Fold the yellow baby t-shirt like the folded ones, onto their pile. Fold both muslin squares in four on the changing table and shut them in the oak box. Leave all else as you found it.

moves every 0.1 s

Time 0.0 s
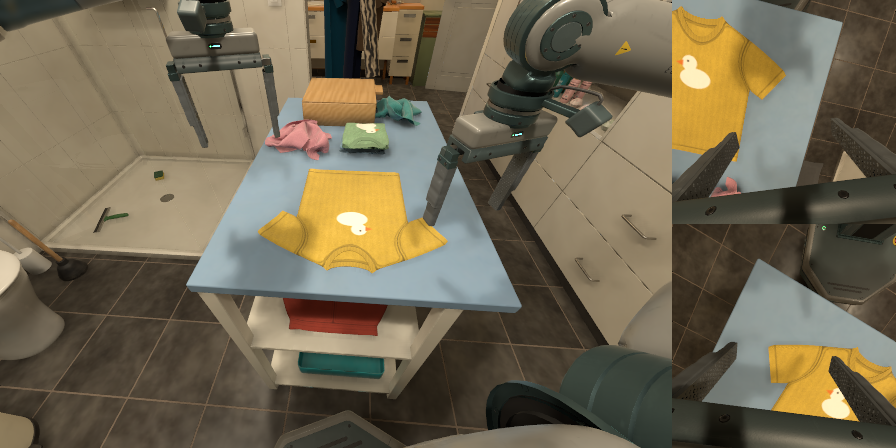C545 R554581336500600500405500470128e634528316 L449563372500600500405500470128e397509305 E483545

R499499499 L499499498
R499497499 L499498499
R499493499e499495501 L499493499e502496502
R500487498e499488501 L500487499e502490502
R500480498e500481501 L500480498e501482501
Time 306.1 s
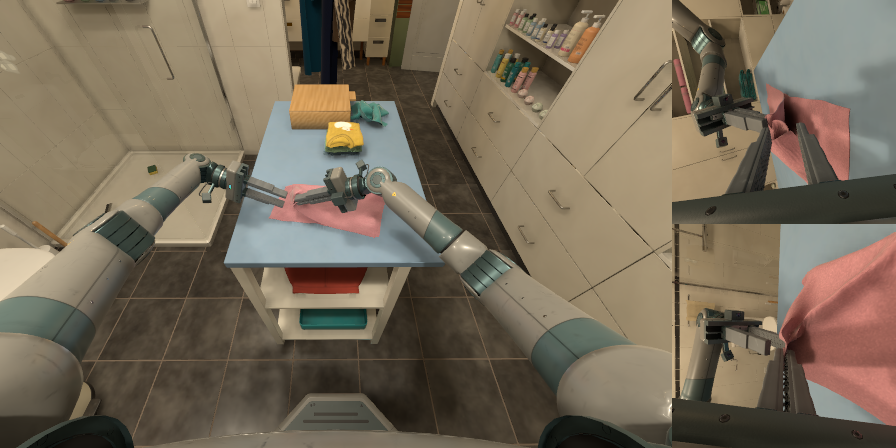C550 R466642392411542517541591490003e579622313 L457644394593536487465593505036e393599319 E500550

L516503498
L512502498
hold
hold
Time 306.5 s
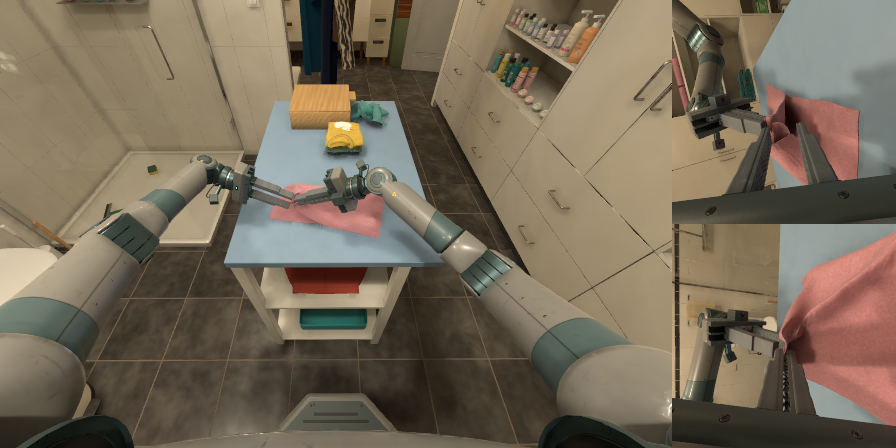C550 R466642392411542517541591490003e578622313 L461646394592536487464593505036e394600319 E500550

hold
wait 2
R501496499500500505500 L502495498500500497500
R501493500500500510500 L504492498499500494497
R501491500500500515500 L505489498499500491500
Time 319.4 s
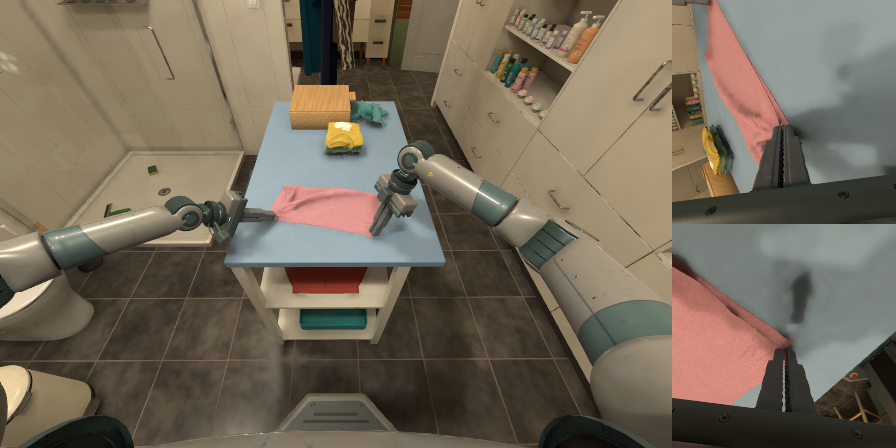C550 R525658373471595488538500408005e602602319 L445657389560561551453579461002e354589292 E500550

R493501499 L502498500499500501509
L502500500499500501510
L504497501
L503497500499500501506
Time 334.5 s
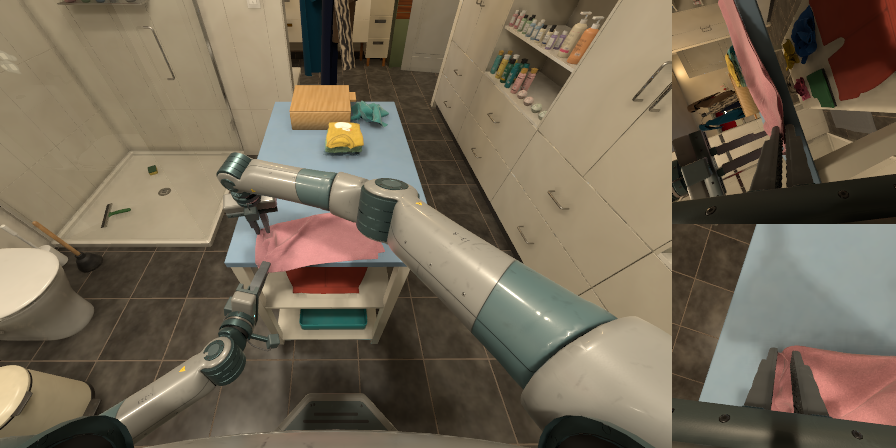C550 R439659376496598517598500520019e520586330 L447660345510526596480595477006e373638229 E500550

R501500499500500500496 L500502498
hold
R501500499500500500496
hold
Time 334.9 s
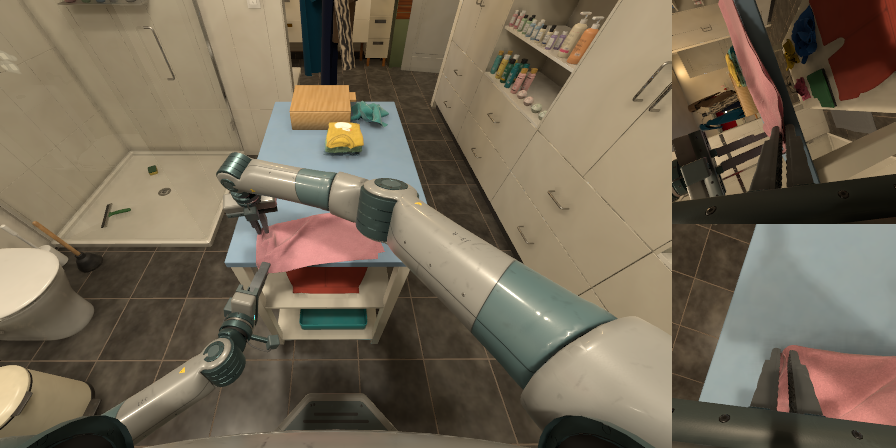C550 R439659376497598517598500520012e520586330 L447660345510525596480595477006e373638229 E500550

R501500499500500500497
hold
R501500499500500500497
hold
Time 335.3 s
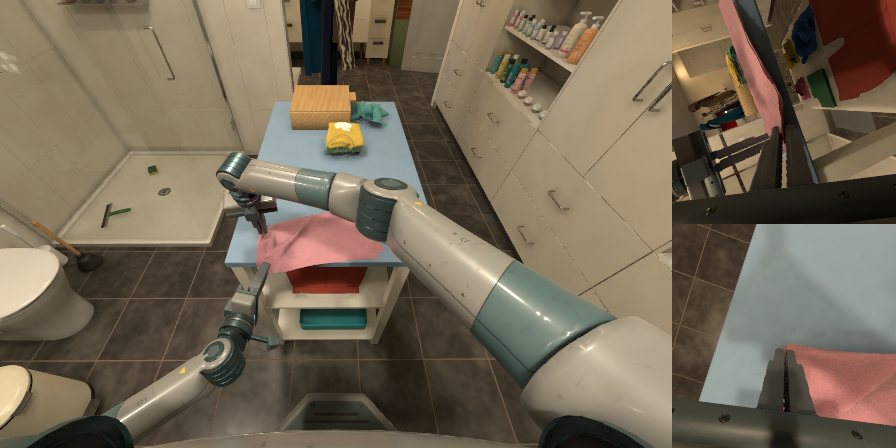C550 R439659376497598517598500520003e520586330 L447660345510525596480595477006e373638229 E500550

R501500500500500500505
hold
R501500500500500501497
hold
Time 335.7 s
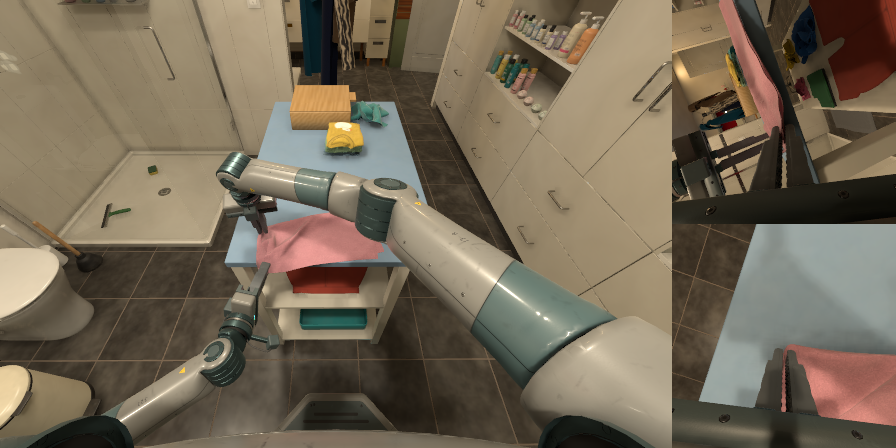C550 R439659376497599517598500520006e519586330 L447660345510525596480595477006e373638229 E500550

R501500499
hold
hold
R501500499500500500505
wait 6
R507492500500501501500 L506492500500501506500
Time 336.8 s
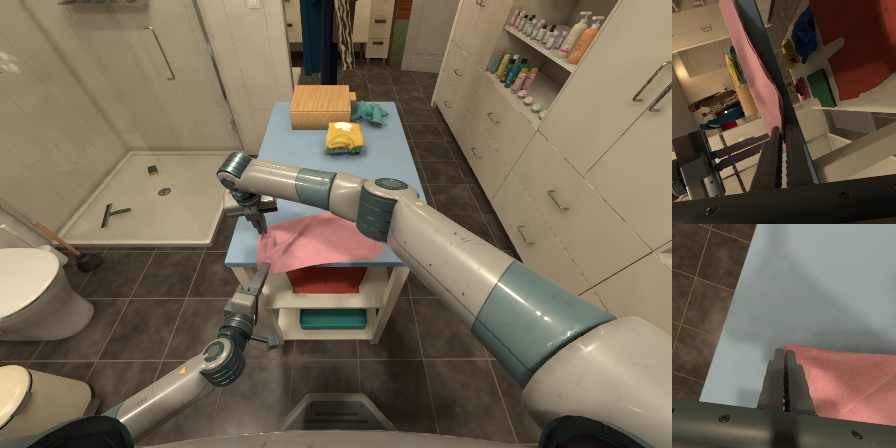C550 R439659375496599517598500520003e520586330 L447660345510525596480595477006e373638229 E500550

R512484501500501503500 L511483501501502512500
R517478503500500504500 L515475502501503516500
R519476503499500505500 L517473502501503517495e505504525
R519477502499500504500 L517473501501503517500e507505526
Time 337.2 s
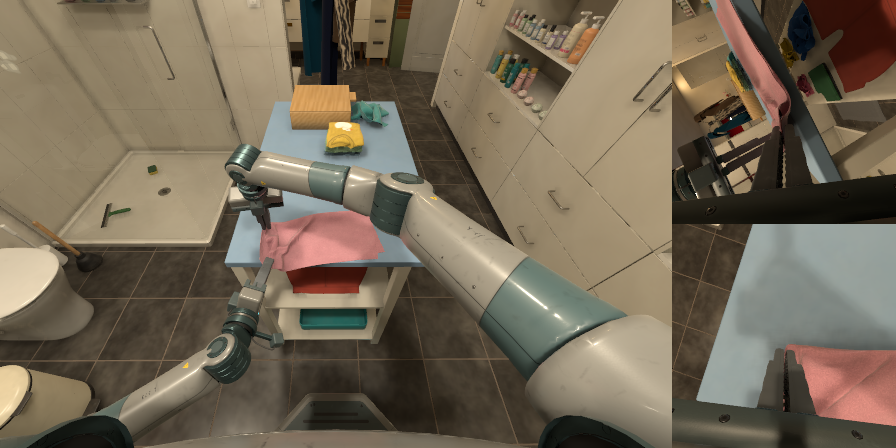C550 R443654376493598517598503520003e528585333 L450655345509526596468592478004e375639234 E500550

R518478502499500504500 L517475501502503517500e509506526
R517478503499500504500 L517476501502503517500e512507524
R517479503499500504500 L518476502502503517500e515508525
R519479504499500504500 L519476502501502518500e518509526
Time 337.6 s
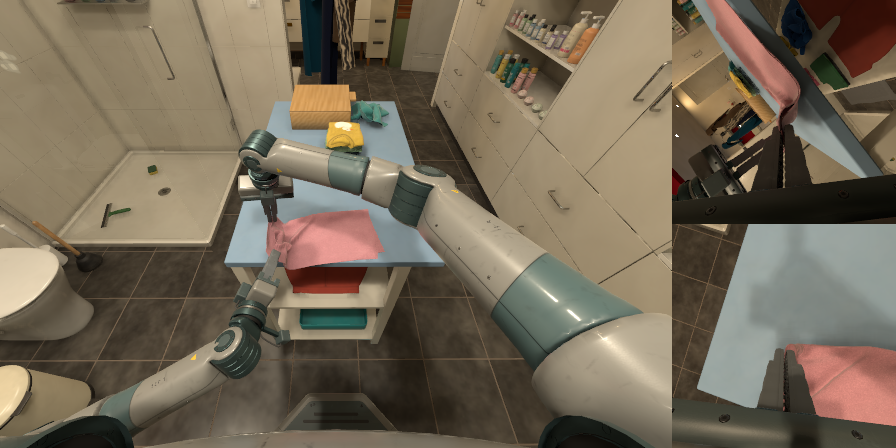C550 R449646377488598515598509520003e537583336 L457645346507526596447583481004e379641242 E500550

R519480504499500504500 L520477502501502518500
R521480504499500504500 L521478502501503519500
R522480505499500505500 L522478503501503520500
R523479505499500505500 L523477503501503522500
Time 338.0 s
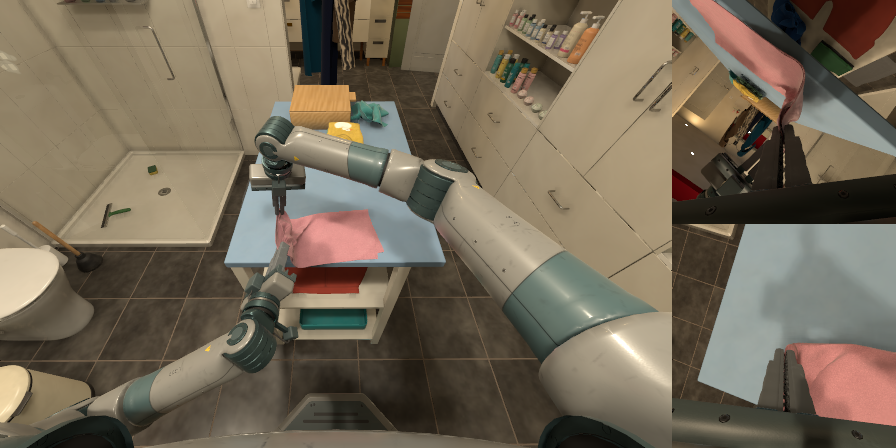C550 R456640379483598514597514520003e546582338 L463638347504526596430570484004e386645250 E500550

R523479506499500506500 L525477503501503522500e531508536
R524480506499500506500 L525477503501503522500
R524482506499500506500 L525479503501503522500
R523484505499500506500 L524482502500503521500
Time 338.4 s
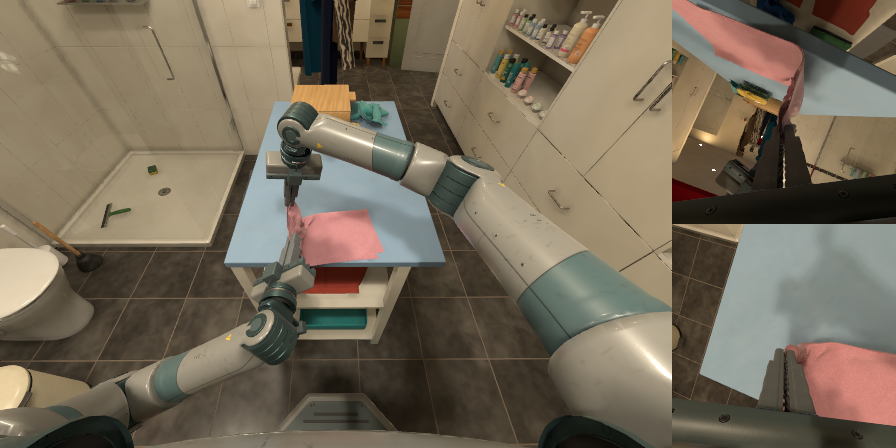C550 R462634381477597513596520520003e556581339 L470631349501526597416552487004e396647262 E500550

R522486505499500506500 L523485502500503520500
R521489505499500507500 L522488501500503520500e528500529
R521490506499500507500 L522490502500503520500e526498528
R521492506499500507500 L521491502500503520500e525497527
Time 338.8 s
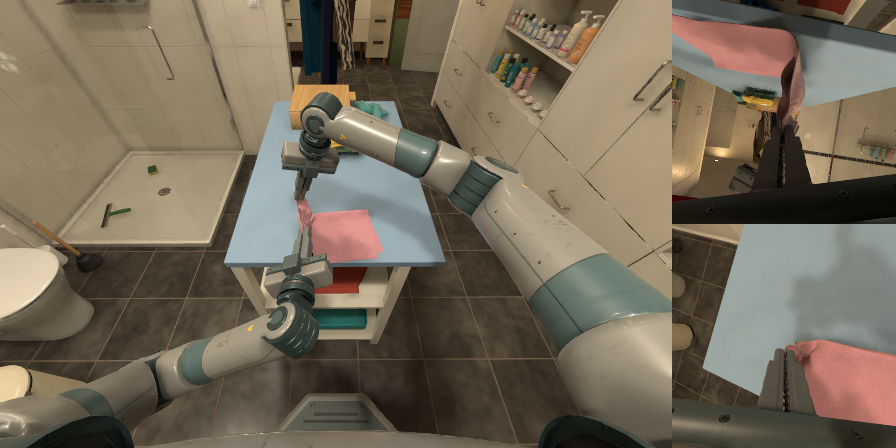C550 R470629383470595511594528519003e566581338 L478626350498526597404528490004e406648271 E500550

R521491506499501507500 L521491501499503519500e525496525
R521492506499501507500 L521491501499503519500e526497523
R519492505500501507500 L520491500499503518500e527499516
R513494504 L515494500500502513500e520501508
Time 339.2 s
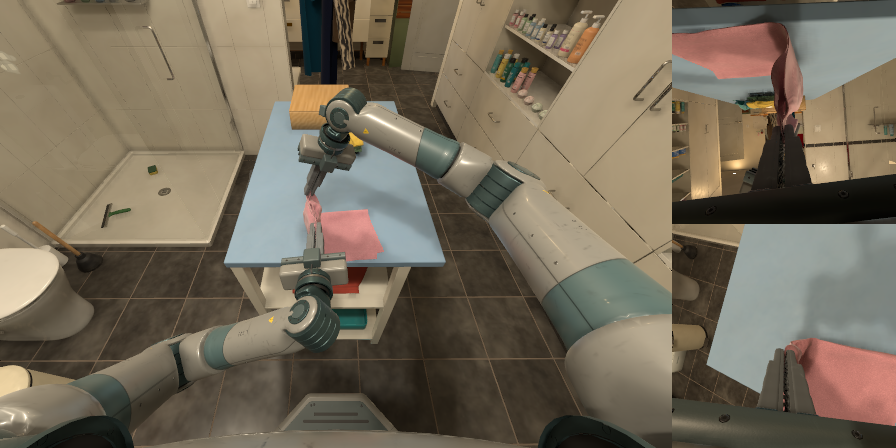C550 R477626384463593509592535518003e574582337 L484624352495526596401508493004e415647279 E500550

R507497503
hold
R499500502501500500500
hold
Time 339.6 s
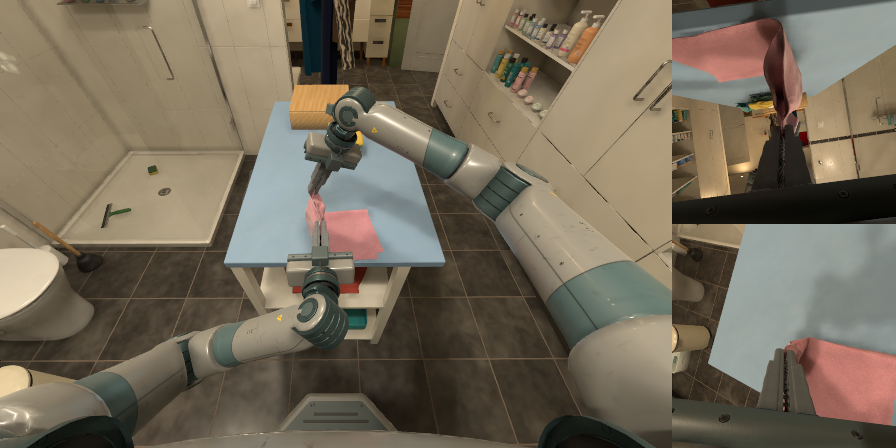C550 R479625385460591509591538518003e577583336 L487623352494526596400500494004e417647280 E500550

hold
R506504502501501503500 L507504497500502506500
R513509503500501505500 L514509498499503513500e510503499
R519513503500501507500 L519513499499504518500e516505495
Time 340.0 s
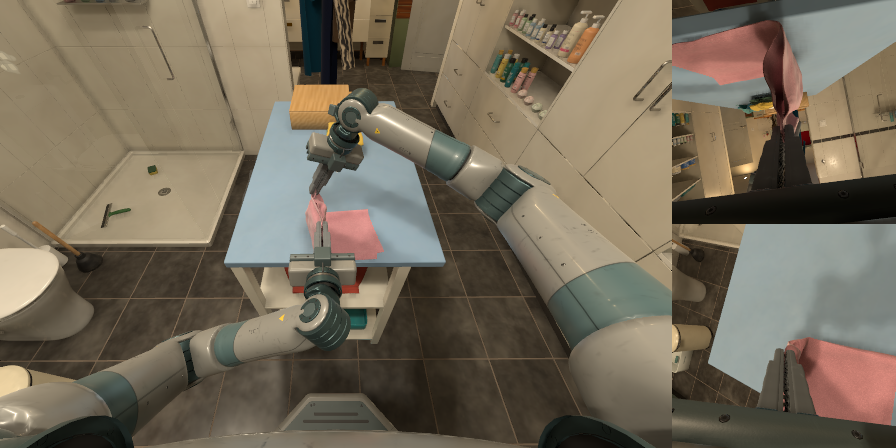C550 R480626385459591509590539519003e579584335 L488624352494526597400496495004e419647280 E500550

R521514503499500508500 L522514500499505520500e517505496
R521514503500501508500 L521514500499505520500e514501502
R519514503499500507500 L521514500499505520500e512498508
R519514504500501507500 L520514500499505520500e512496511
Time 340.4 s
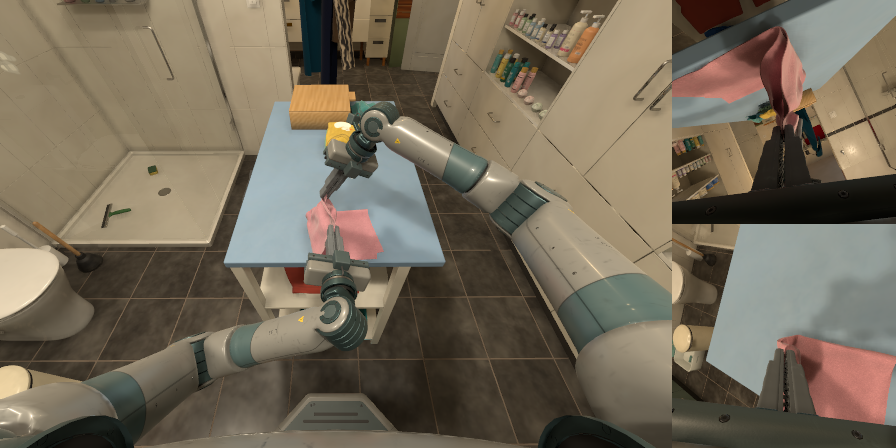C550 R488631386451587507586547518003e587590331 L495629353493526596404471501004e424648281 E500550

R519514504499501507500 L521515500499505520500
R519515504499501508500 L521515500498505520500e514500503
R520516503499500509500 L521516500498505519500e516504495
R519516503500500509500 L521517500498505519500e516503495
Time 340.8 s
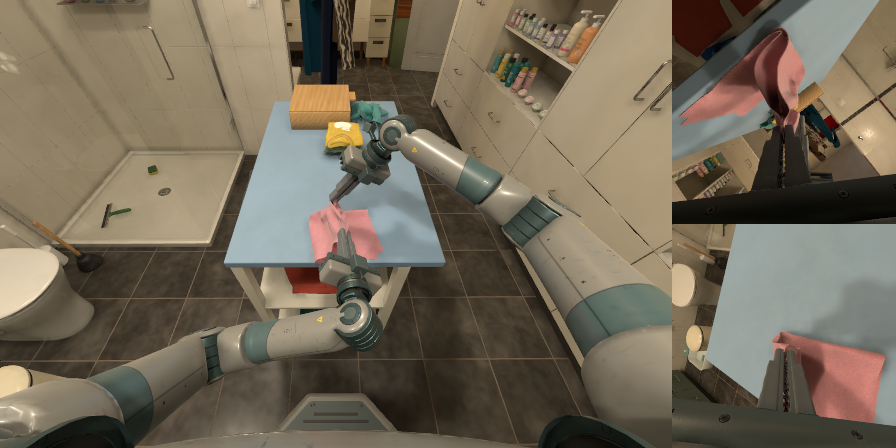C550 R494635387445583505583554516003e594595326 L501633354492525596413452505004e429648282 E500550

R520517503500501509500 L520518500499505519500e514501501
R519517504499501509500 L520518500499505519500
R519517504499501509500 L520518501498505519500
R518517504499501509500 L520518501498505519500
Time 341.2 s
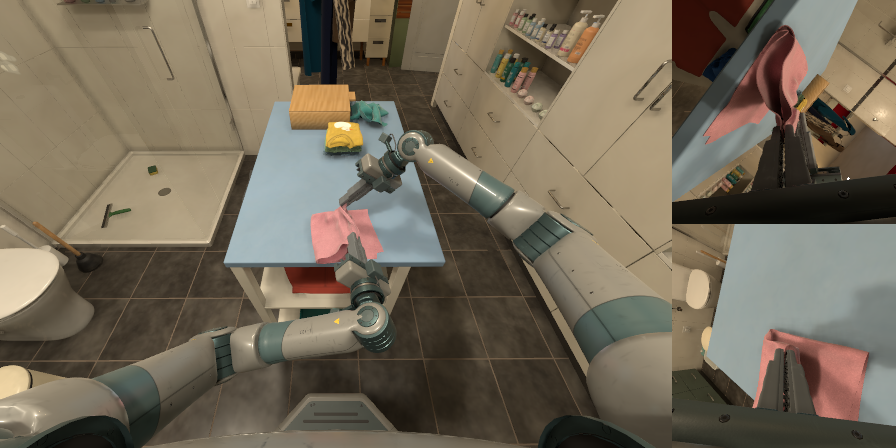C550 R501641388436577504577562516003e599600321 L508639355491525596426434510004e434647283 E500550

R518516504499501509500 L520517501498505519500
R518516504499501509500 L519517500498506519500
R517515503499501510500 L519517500498506519500e512494510
R516515503499501510500 L519517500498506519500e512493511
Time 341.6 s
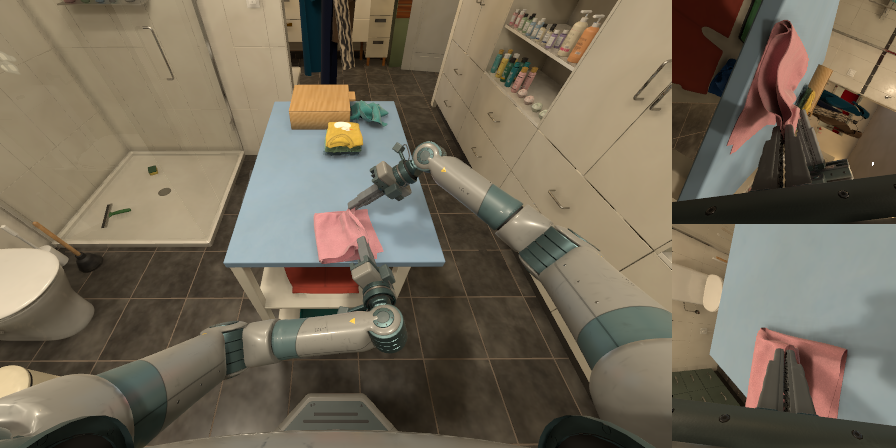C550 R507646389429570503570570514003e603605316 L514645357490525596444419516004e439646286 E500550

R516515503499501510500 L519517500498506519500
R516515503499501510500 L518517501498506519500
R515514503499501509500 L517516500498506517500
R510510502499501507500 L512511499498504512500
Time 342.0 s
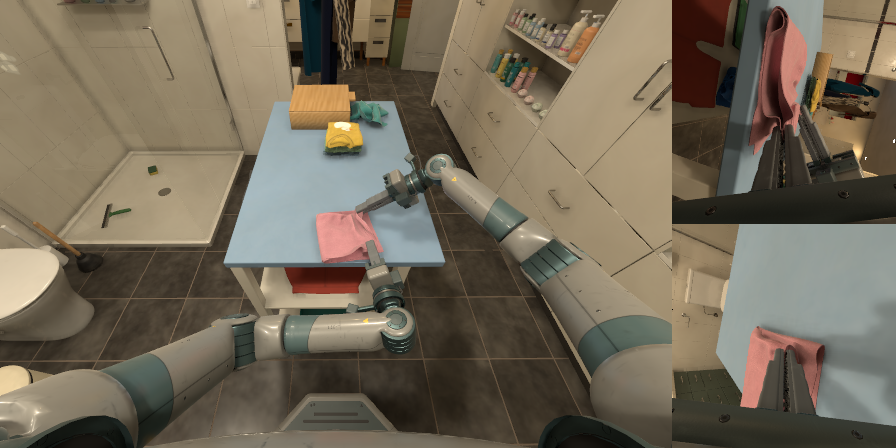C550 R514652390420560501560579512003e604610312 L521651358490525596467408520004e443644289 E500550

hold
R499501501500500501500 L502502498
hold
hold
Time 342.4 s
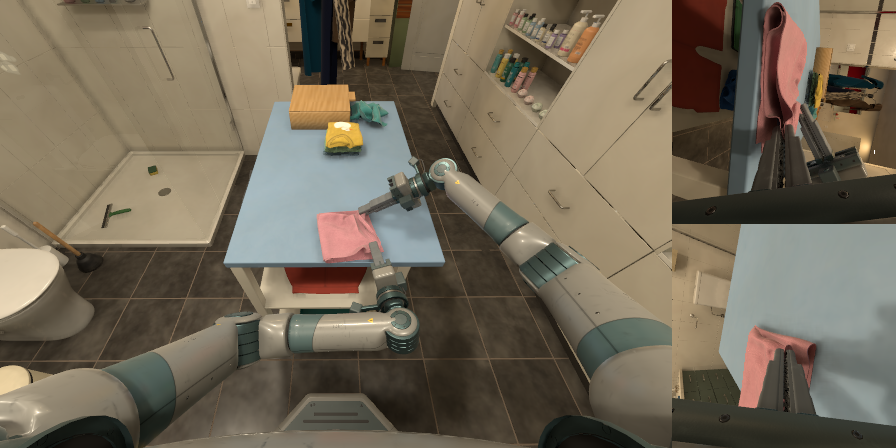C550 R515653390418558500557581512003e603611311 L523653358490526596472406522004e445643290 E500550

hold
R499502501500501502500 L502503497500502504500
R500504501500501503500 L503505496499503508500
R501507501500501504500 L504507496499504511500
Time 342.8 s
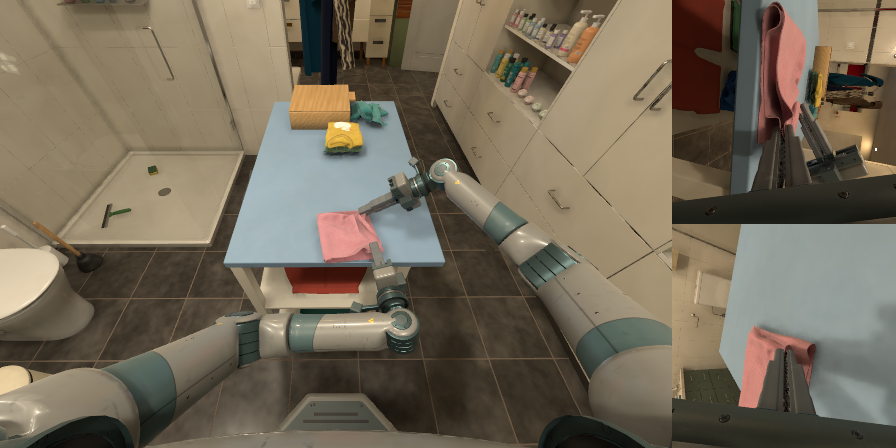C550 R516654390418557500556582512003e603612311 L523653358490525596476405522004e445643290 E500550

R501507502500501504500 L504507495499504511500
R499505502500501503500 L503506496499503508500
R498502502
hold
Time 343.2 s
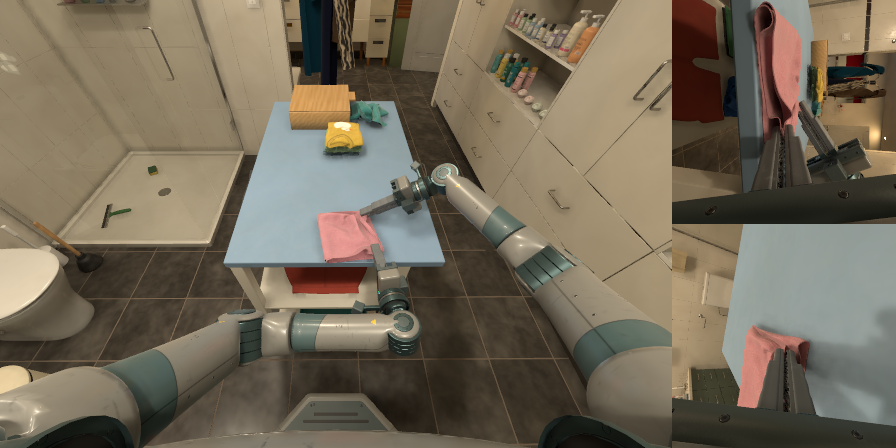C550 R516656390416554499553584511003e602613311 L524655358490525596487404524004e446643291 E500550

hold
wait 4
R496498501501501500510 L500498496499501500510
R495496501501501500515 L500497497499501500514
R494495500 L499497498
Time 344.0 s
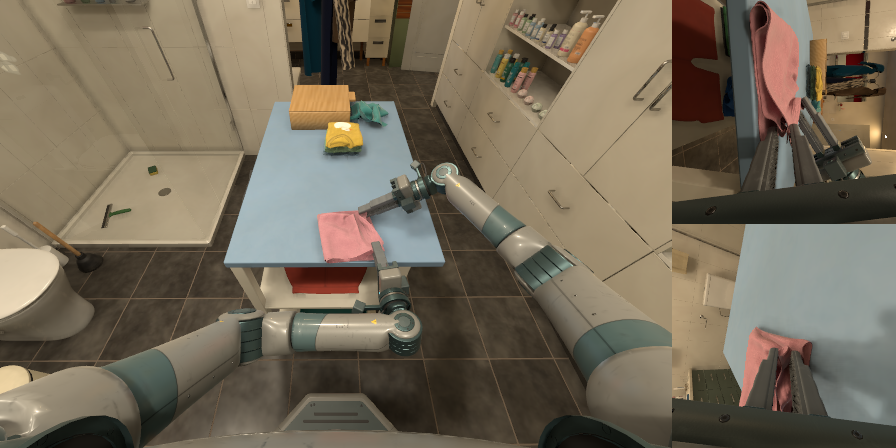C550 R516655391415553500553584511018e602613311 L525654358491525596488404524017e446642292 E500550

R496497499 L498498499
R504496500 L498497492500500499500
R514496501 L499497484e501506490
R522495502 L500497477e502512479
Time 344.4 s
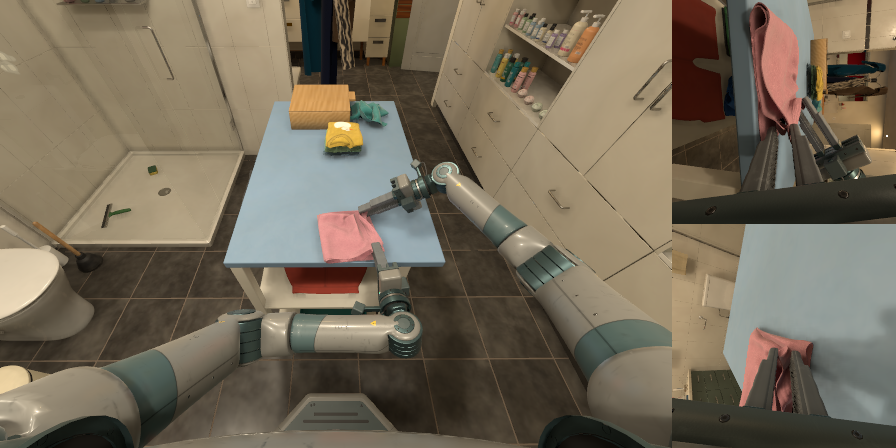C550 R517654391416554500553584511018e603612310 L525653355491525596488404524018e446643290 E500550

R525494502500500499503 L501496474500500500504e503516471
R524489502500500497500 L499494473500501500500e501517467
R522483501501500493500 L497492472500502500500e498517466
R520478501502500491500 L495490471e495516465
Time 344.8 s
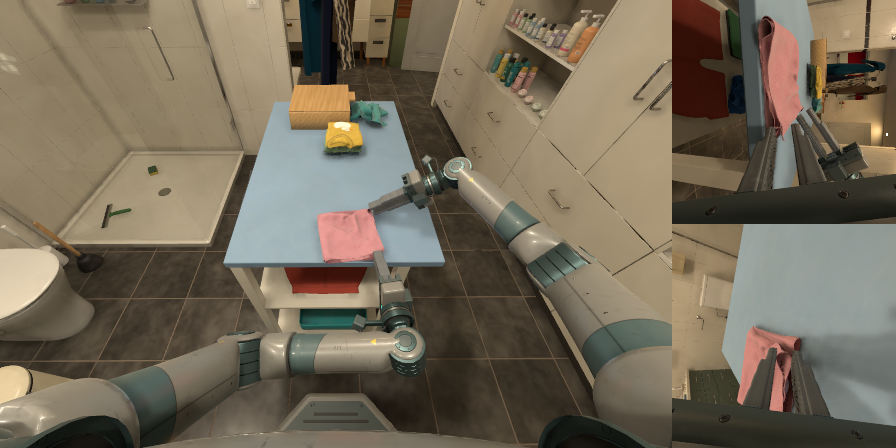C550 R525651392417556501556582511021e607609310 L525652347492526596488404525022e446649280 E500550

R519478500502500490500 L494490472501502500500e495515466
R513483500 L496492480501502500500e496510475
L497496489501501500503
R501497499500500499500
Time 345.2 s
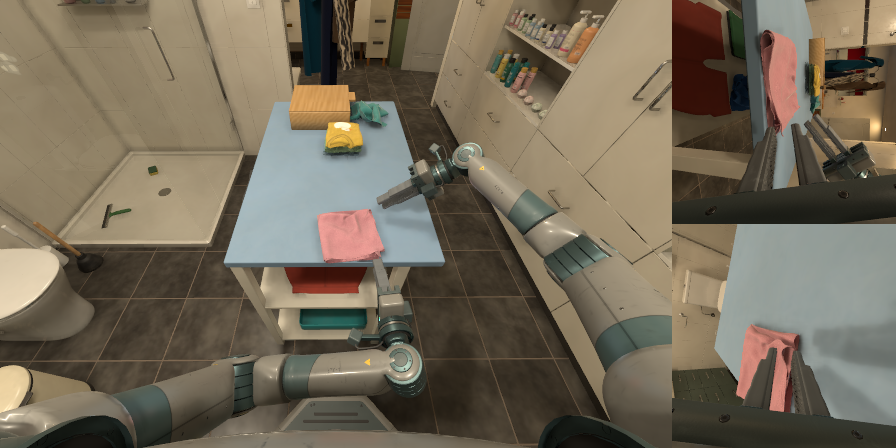C550 R530646393422563502562577513021e611604311 L524650340494526596489404525022e445653271 E500550

hold
hold
hold
hold
hold
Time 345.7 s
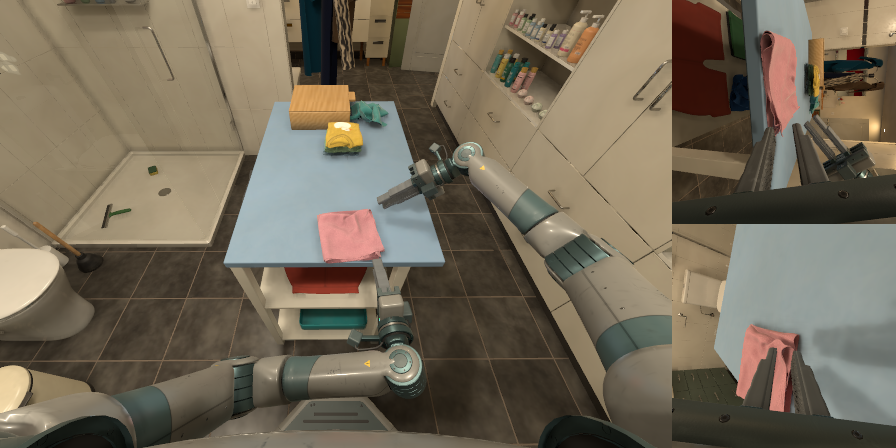C550 R531646393422563502563577513021e612604311 L523650340494525597489404525025e445653270 E500550

hold
R497499499 L498499500
hold
hold
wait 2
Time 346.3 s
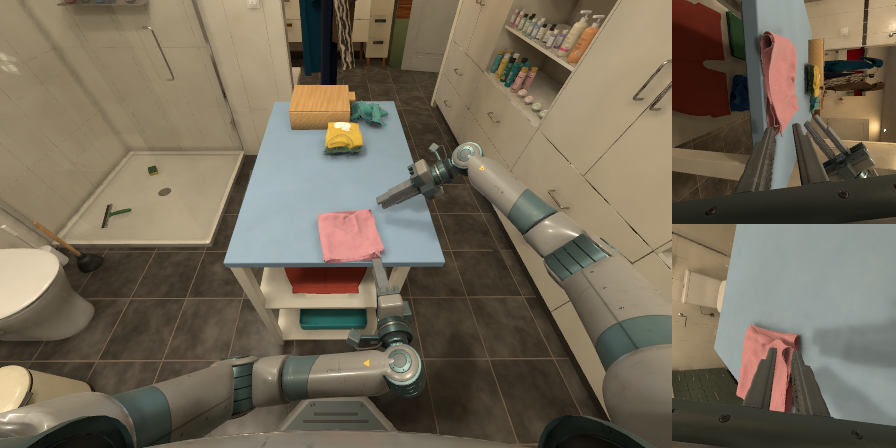C550 R530646393422563502563577513021e611604311 L523650340494525597489404525025e445653271 E500550

R493494499501499493514 L496501495500501503512
R487490498501499486529 L492503491500502505525
R482486497502498481500 L489504487501502508500
R481487496502498479510 L487505487501502508512e488504490
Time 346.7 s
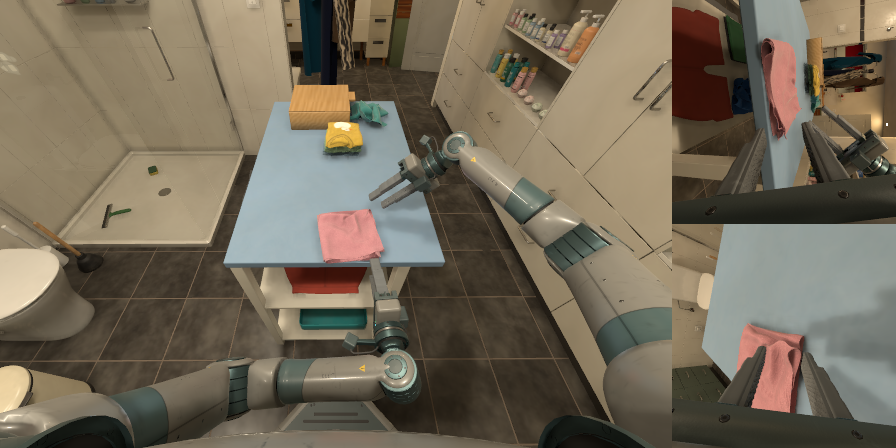C550 R526643392433574502573566515060e611600314 L521651337495525597495403524061e442653270 E500550

R479492496502498479500 L487508491e488504489
R478498497503499480510 L486511496501501503511
R476502496503499480500 L485513500
R475504496503499480510 L484515501500500500511
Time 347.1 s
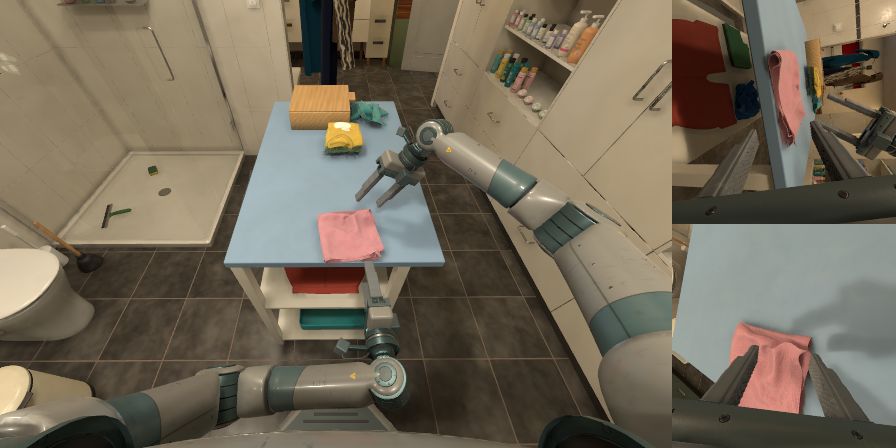C550 R519643391452588504587547518080e605593322 L516655336495524597499403524083e437654267 E500550

R474503496503500480500 L484515501
R475503496503500481504 L485514501
R480504497503501482500 L488510504
R485506497502502483504 L491506506500500500503
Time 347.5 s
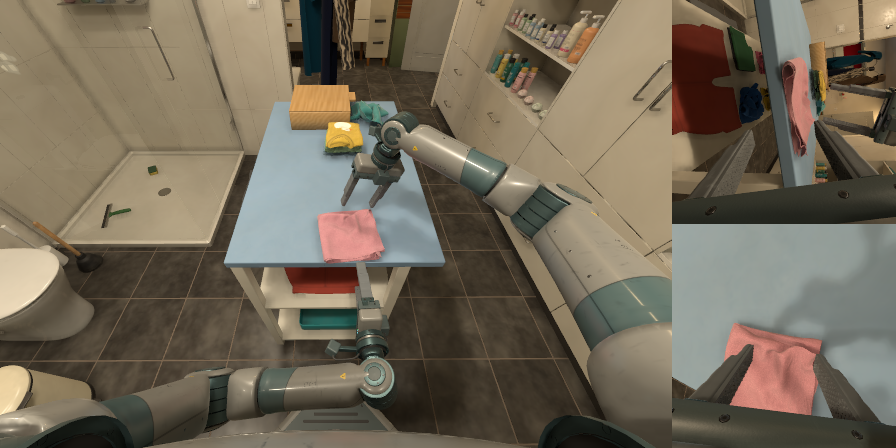C550 R512644390473596507595526519088e595588329 L512659337495524597499403524087e433655265 E500550

R489508497502503484500 L493504509
R490509497502504484504 L494503509
R490509497502504484500 L495503510
R490509497502504485500 L495502509
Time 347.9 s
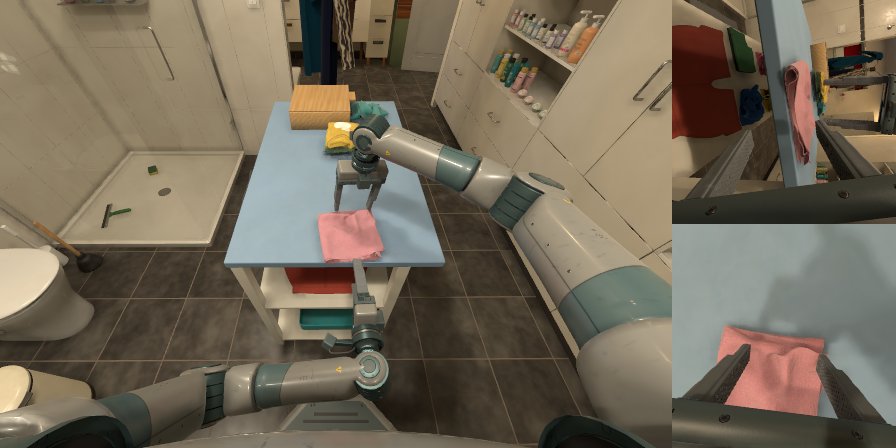C550 R508648390491599510599507515092e584586333 L510661340494524597499403524087e430654267 E500550

R492511498501502489500 L496501509
R496515498 L497500509
R499518498 L499499509e498497510
R500519498 L499499510
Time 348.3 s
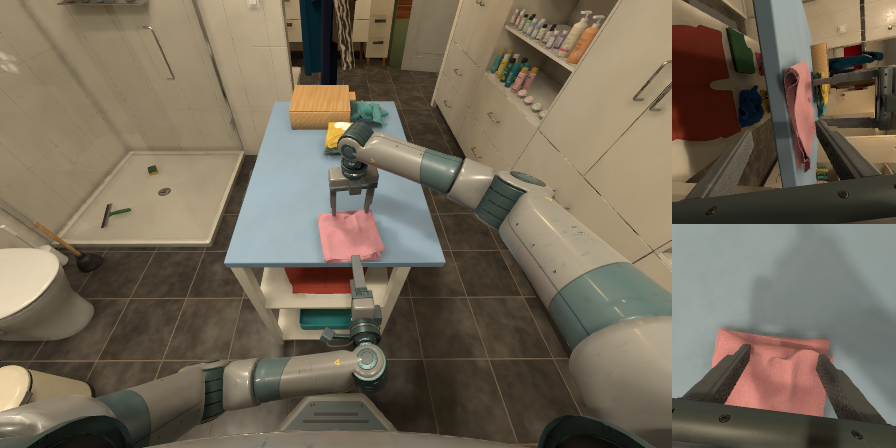C550 R507653389499599510599500513092e578586335 L510661344494524597499403524087e430653268 E500550

R500519498 L499499510
R500517499 L499499509
R499512499 L499499506
hold
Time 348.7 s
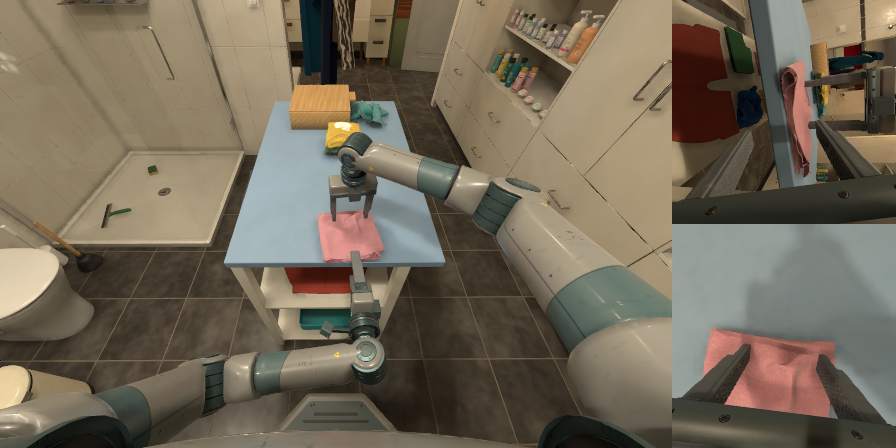C550 R507658389499599510599500513092e578589334 L509661347494524597499403524087e429653271 E500550

R500501499
hold
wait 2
R500501498
R500501495500501500500
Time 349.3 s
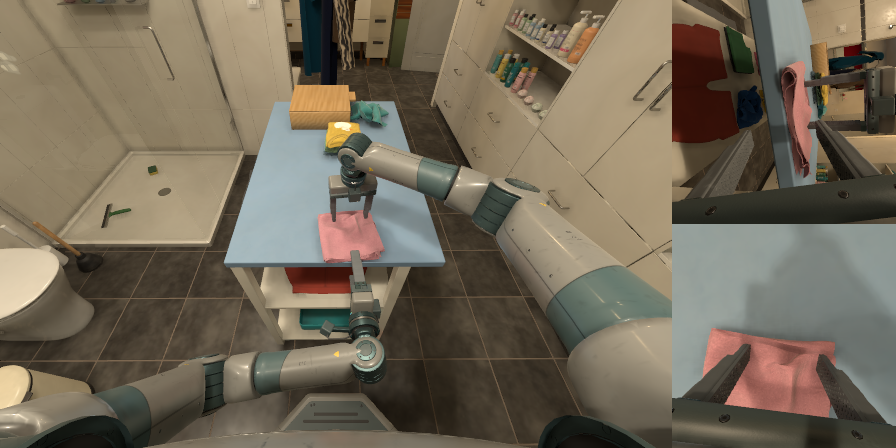C550 R507658389499599510599500513092e577589334 L509661347494524597499403524087e429653271 E500550

R500501491500502500500
R501501487500503501500
R501501485
R501501485500503501500
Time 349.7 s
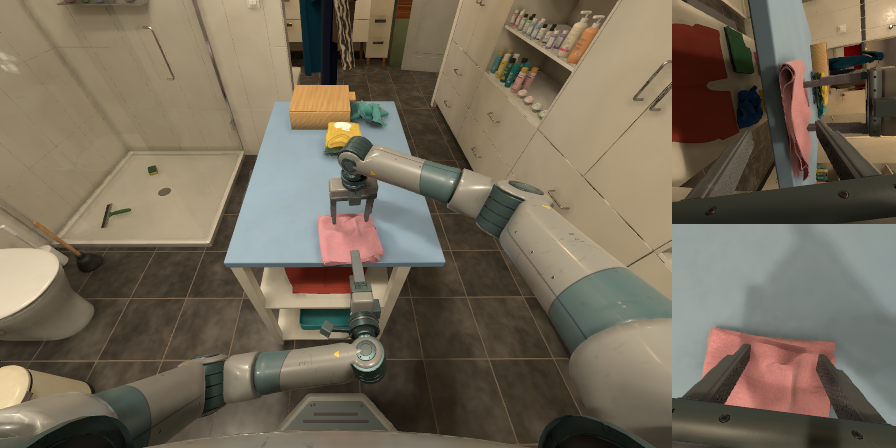C550 R507658386499599511599500511092e579590333 L509661347494524597499403524087e429653271 E500550

R501501485
R501501486499503500500
R501501486
R500501485499503501500
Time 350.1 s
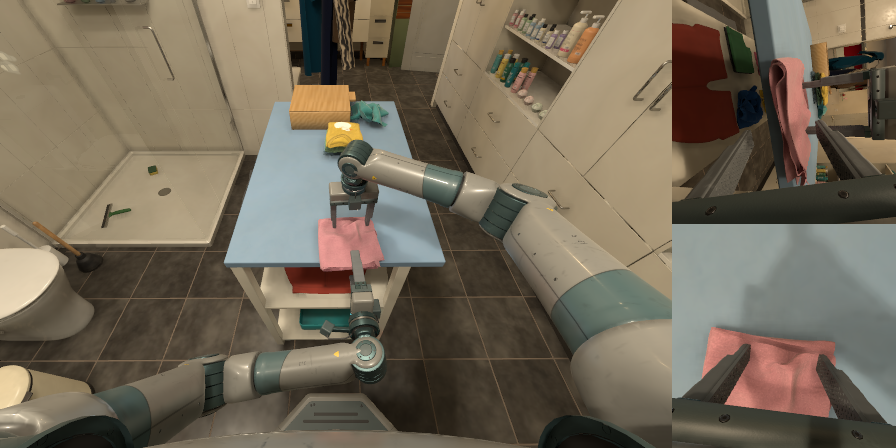C550 R508658382500599511600499508092e581591332 L509661347494524597499403524087e429653271 E500550

R501501486
R501501489500502501500
hold
hold
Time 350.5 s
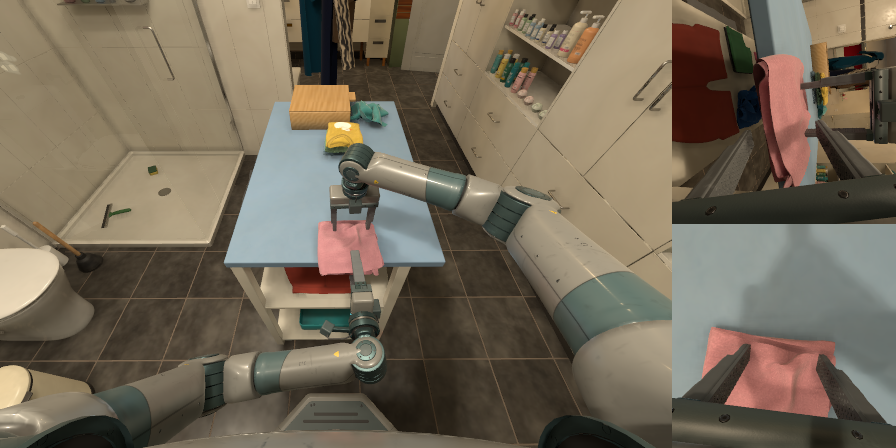C550 R508658379499599511600500506092e583592331 L509661347494524597499403524087e429653271 E500550

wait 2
L499496498500500500496
L499493498
L498491498
L498491498500500500496
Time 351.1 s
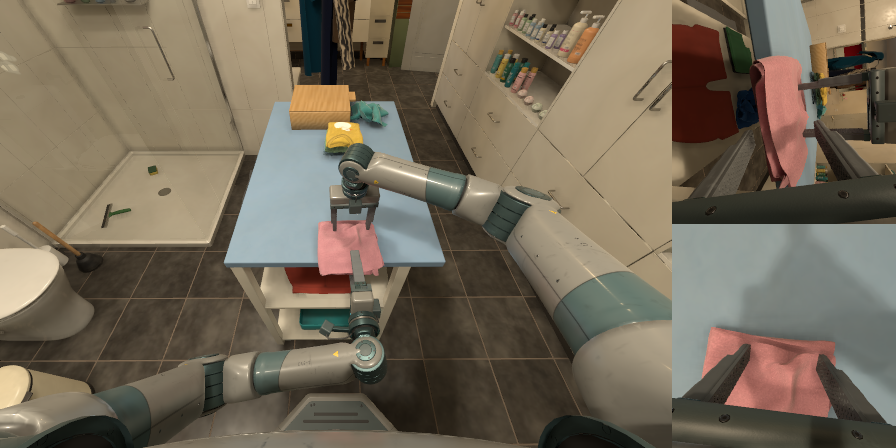C550 R508658379500599511600500506092e583592331 L509659347494524597499403524083e429653271 E500550

L499494498
L500497497501500500496
L500500496
L500502496500500500496
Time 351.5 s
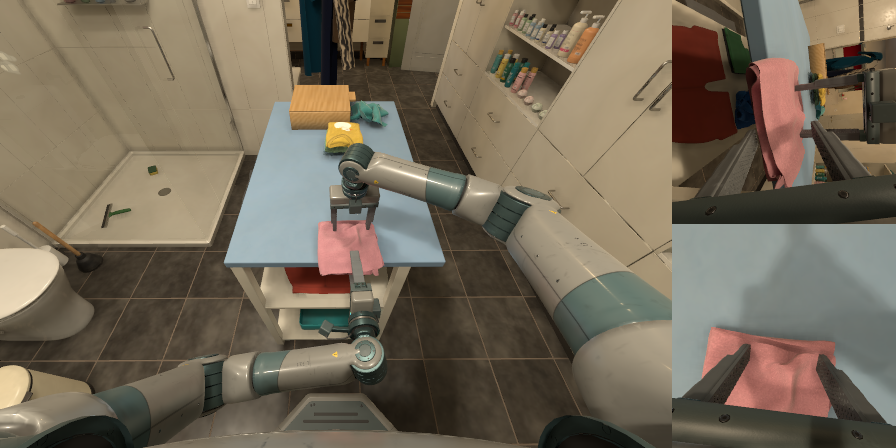C550 R508658379500599511600500506092e583592331 L509658346494524597499403524075e429653271 E500550

L500503497500500500500
L500504497500500500496
L500504498
L500504498500500500496
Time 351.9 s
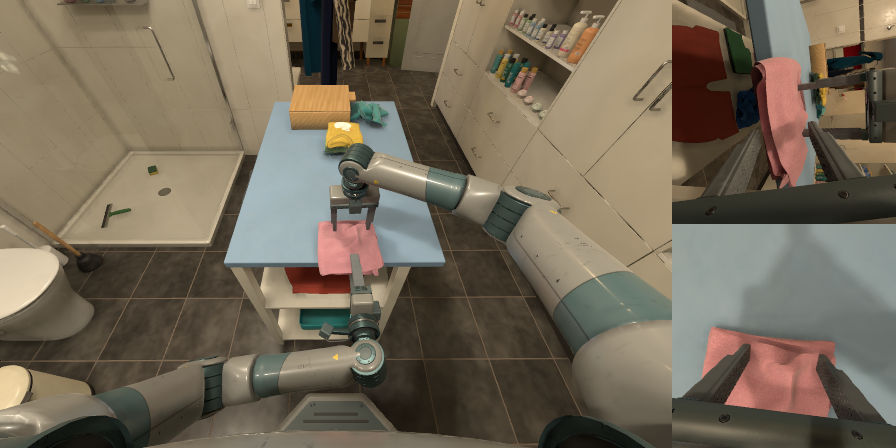C550 R508658379500599511600500506092e583592331 L509659345494524597499403524067e429653270 E500550

hold
L499501498500500500496
hold
L500499499500500500496
